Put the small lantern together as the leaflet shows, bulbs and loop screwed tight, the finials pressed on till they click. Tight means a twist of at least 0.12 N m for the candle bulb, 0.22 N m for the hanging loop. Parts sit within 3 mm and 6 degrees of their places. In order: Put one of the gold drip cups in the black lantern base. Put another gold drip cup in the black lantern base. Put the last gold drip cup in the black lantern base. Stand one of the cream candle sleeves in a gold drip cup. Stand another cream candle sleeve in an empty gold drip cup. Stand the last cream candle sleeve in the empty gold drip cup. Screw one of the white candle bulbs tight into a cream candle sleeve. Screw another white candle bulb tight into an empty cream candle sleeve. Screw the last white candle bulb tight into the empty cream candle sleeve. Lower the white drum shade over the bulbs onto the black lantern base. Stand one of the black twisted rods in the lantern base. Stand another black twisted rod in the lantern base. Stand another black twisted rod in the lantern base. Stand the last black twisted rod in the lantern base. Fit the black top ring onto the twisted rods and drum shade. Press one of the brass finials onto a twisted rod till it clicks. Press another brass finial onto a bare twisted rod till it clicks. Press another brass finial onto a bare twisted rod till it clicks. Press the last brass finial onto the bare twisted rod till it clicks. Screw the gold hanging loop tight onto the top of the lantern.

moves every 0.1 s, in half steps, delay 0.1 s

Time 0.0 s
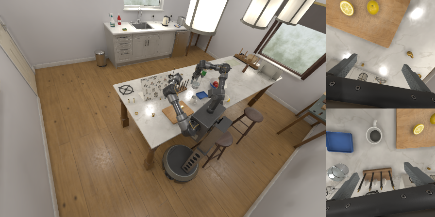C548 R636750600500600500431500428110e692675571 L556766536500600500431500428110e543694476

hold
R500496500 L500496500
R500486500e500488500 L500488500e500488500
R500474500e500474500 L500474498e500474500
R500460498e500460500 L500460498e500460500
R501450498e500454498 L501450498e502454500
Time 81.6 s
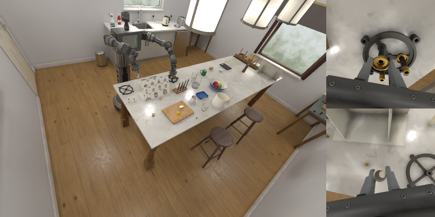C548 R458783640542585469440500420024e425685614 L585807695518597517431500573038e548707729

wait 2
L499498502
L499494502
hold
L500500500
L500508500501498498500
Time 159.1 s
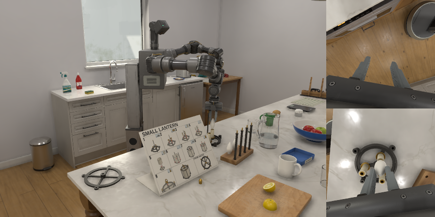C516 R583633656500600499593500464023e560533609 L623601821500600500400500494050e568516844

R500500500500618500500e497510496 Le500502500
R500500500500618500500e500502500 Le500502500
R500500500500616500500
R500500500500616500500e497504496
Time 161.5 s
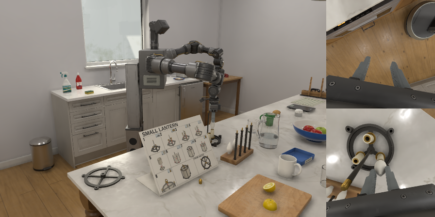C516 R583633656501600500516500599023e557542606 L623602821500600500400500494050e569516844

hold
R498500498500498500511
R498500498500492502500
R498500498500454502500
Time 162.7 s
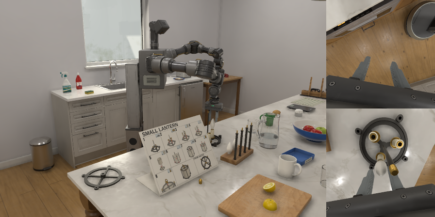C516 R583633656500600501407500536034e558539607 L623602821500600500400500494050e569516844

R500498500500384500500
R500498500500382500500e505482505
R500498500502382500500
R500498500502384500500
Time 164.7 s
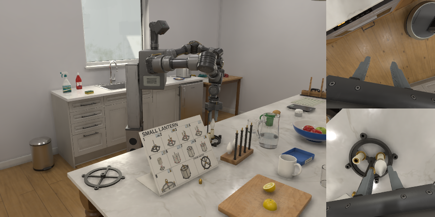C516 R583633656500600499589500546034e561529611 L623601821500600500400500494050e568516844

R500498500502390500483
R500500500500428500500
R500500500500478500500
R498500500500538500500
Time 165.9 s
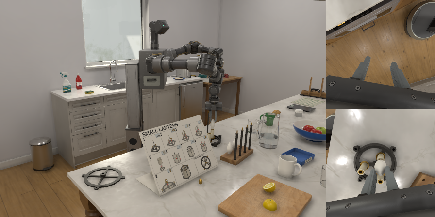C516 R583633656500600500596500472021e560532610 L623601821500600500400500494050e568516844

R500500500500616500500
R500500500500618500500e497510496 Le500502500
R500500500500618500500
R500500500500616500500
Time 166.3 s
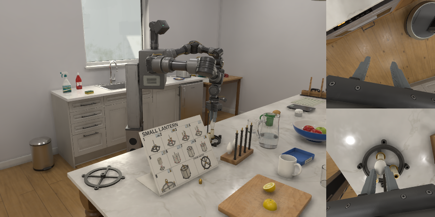C516 R583633656499600500547500412021e559535609 L623601821500600500400500494050e568516844

R500502498500618500500
R500502498500618500500e497512496 Le500500500
R500502498498618500500
R500502498498616500500
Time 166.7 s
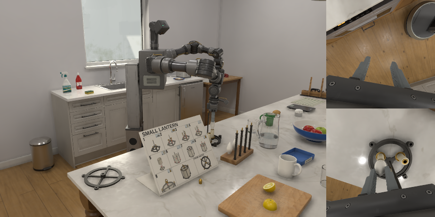C516 R583633656500600501470500405021e558538607 L623601821500600500400500494050e568516844

R500502498498618500500
R500502498500618500500
R500502498500616500500e502498502
R500502498500618500500e504488503
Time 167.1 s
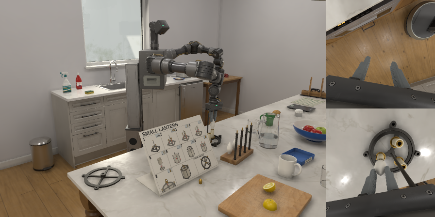C516 R583633656500600501411500455021e558541606 L623601821500600500400500494050e568516844

R500502498500616500500
R500502498500616502500
R500502498500618502500e500510500
R500502498500618500500e502496502
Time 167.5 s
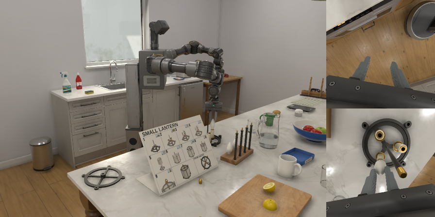C516 R583633656500600501405500532021e558540606 L623602821500600500400500494050e568516844

R500502498498618500500e504488503 Le502504500
R500502498498618500500
R498502498500618502500
R498502498500618500500e500510500
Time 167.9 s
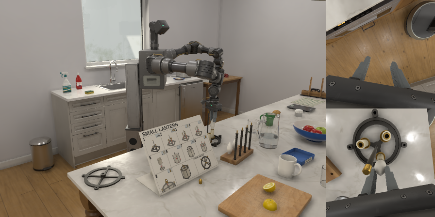C516 R583633656501600500457500590021e558540607 L623601821500600500400500494050e568517844

R498502498500610500500
R498502498500572500500
R498502498500532500500
hold
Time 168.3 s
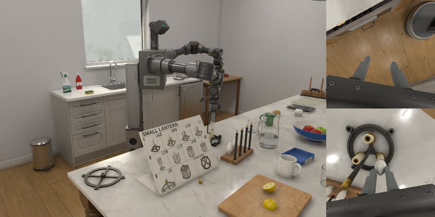C516 R583633656501600500517500599021e558542606 L623601821500600500400500494050e568517844

hold
R498502498500498500513
R498502498500492500500
R498502498500454500500
R500500500500414500500
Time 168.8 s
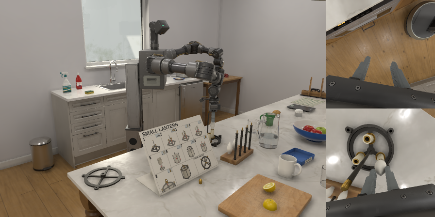C516 R583633656501600500516500599029e558542606 L623601821500600500400500494050e568517844

R500498502500388500500e505482505
R500498502500382500500
R500498502500382500500
R500500500500382500500
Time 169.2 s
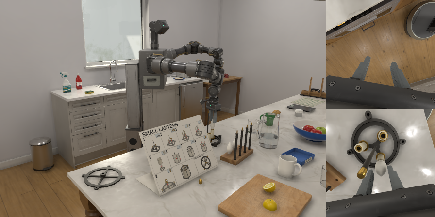C516 R583633656501600500452500588034e558539607 L623601821500600500400500494050e569516844

R500498500500384500500e504486503
R500500498500384500500
R498500500500384500500
R498500500500382500500e505482507
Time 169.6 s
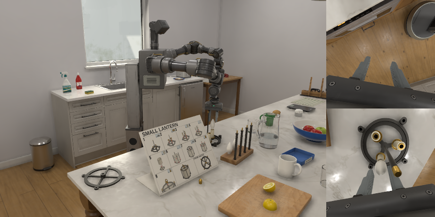C516 R583633656500600501404500527034e558537607 L623601821500600500400500494050e569516844

R500498500500382500500
R502498500500384500500
R500500500500384500500
R500498500500382500500
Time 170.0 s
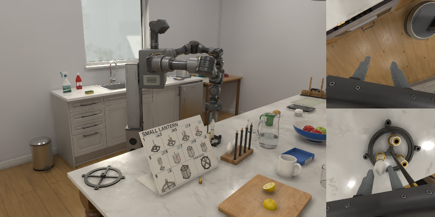C516 R583633656500600500413500450034e559534609 L623601821500600500400500494050e569516844

R500498500502382500500e503484508
R498498500500384500500
R498500500500382500500
R500498500500382500500e505480509
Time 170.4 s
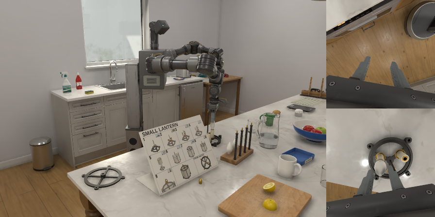C516 R583633656499600500475500403034e560532610 L623602821500600500400500494050e568517844

R500500498500384500500
R500498500502384500500e497502496
R498500500500382500500 Le500496498
R500500498500384500500
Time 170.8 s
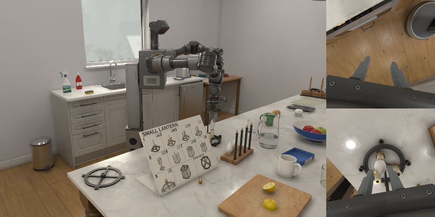C516 R583633656500600500553500415034e561529611 L623601821500600500400500494050e568517844

R502498500500382500500
R500500500500382500500e497508494
R500500502500382500500
R500500500500384500500
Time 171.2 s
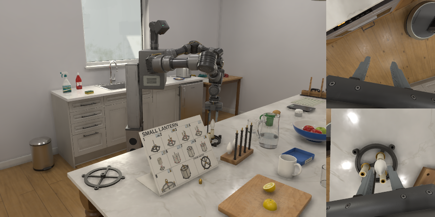C516 R583633656500600499598500478034e561529611 L623601821500600500400500494050e568516844

R500498500500384500500
R500498498500382500500
R498500500500384502500
R500500500500392502480e503482506
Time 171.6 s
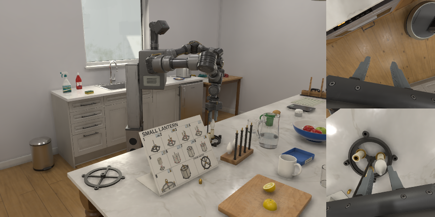C516 R583633656501600499584500555034e561528611 L623601821500600500400500494050e568516844

R500500500500428500500
R500498500500476500500
R498500498500540500500
R498500498500588500500
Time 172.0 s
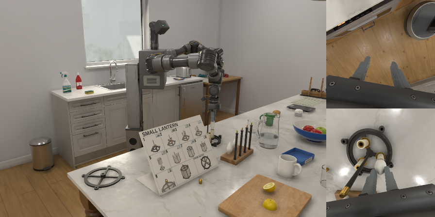C516 R583633656501600499547500588019e561526613 L623601821500600500400500494050e568516844

R498500498500616500494
R498500500500620500500e497512492
R498500500500620500500
R498500500500622500500
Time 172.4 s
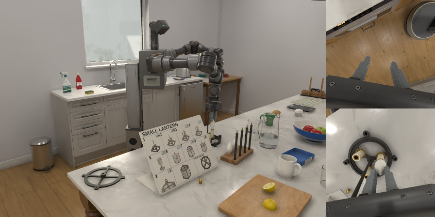C516 R583633656500600499592500539019e561529611 L623601821500600500400500494050e568516844

R498500500500622500500
R500500500500620500500e497510494
R500500500500620500500
R500500500500620500500
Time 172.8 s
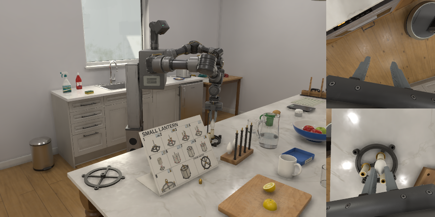C516 R583633656499600499591500459019e560532610 L623601821500600500400500494050e568516844

R500500500500620500500
R500500500498622500500
R500500500498624500500e497512496 Le500500500
R500500500500622500500
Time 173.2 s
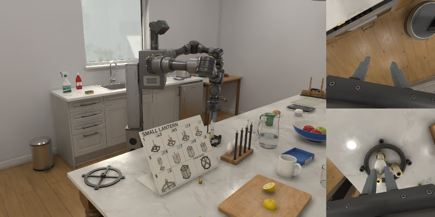C516 R583633656499600500532500405019e559535608 L623601821500600500400500494050e568516844

R500500498500622498500
R500500498498620500500e497512494
R500502498498620500500
R500502498498620500500
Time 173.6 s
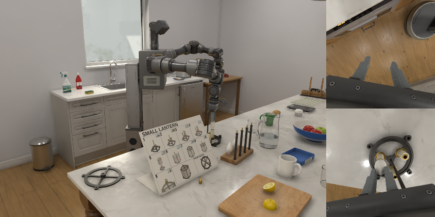C516 R583633656500600501452500412019e558538607 L623601821500600500400500494050e568516844

R500502498498622500500e497510496 Le502500500
R500502498500620500500
R500502498500622500500e500498500
R500502498500614500500e502490502
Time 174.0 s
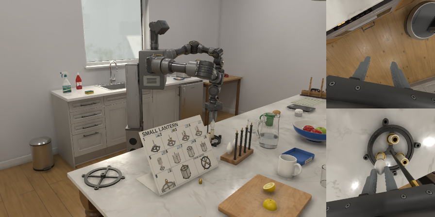C516 R583633656500600501403500475019e558540606 L623601821500600500400500494050e568516844

R500502498500576502500
R500502498500534502500
hold
hold
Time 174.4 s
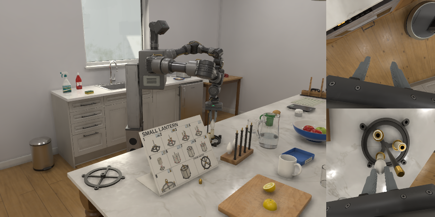C516 R583633656500600501404500529019e558539607 L623601821500600500400500494050e568516844

hold
R499502496498498500519
R499502496498496500500
R500500498500486500500
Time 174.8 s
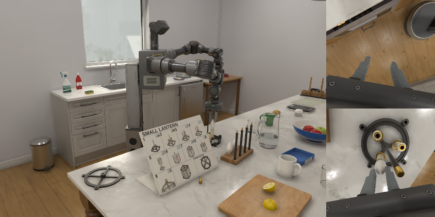C516 R583633656500600500404500529030e558539607 L623601821500600500400500494050e568516844

R500502502500476500500
R498520502500480500500
R498540502
R498550500
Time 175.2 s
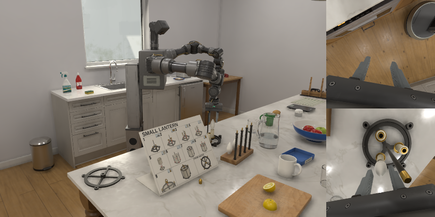C516 R583636656500600501402500518038e558540607 L623601821500600500400500494050e568516844

R500550498
R500532498
hold
hold
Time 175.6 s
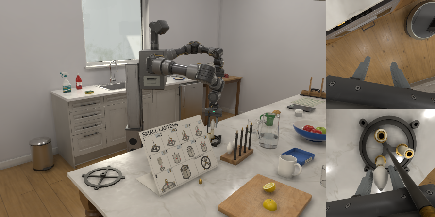C516 R583644656500600500402500518038e559546608 L623601821500600500400500494050e568516844

R498500502500500500489
R500500500
hold
hold
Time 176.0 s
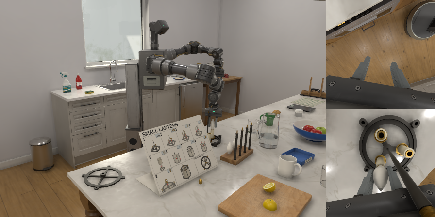C516 R583644656500600501402500518032e559546608 L623601821500600500400500494050e568516844

R500500500500506500500
R500500500500536500495
R500500500500568500500e498506498
R500500500500588500500
